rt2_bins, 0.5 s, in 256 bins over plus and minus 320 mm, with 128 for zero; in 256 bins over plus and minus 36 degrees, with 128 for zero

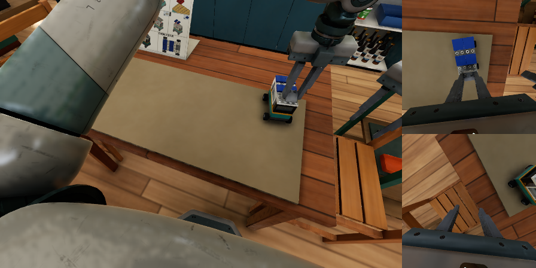R 533 -363 114, 0 0 -100, 71 70 0, 60. L 569 -145 145, 0 0 -100, 10 -100 0, 30. Base. Camera 123 17 515, 52 15 -84, 27 -96 0

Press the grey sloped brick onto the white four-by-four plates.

0 128 129 128 128 128 128 135 128 129 128 128 128 128 255 128 128 128
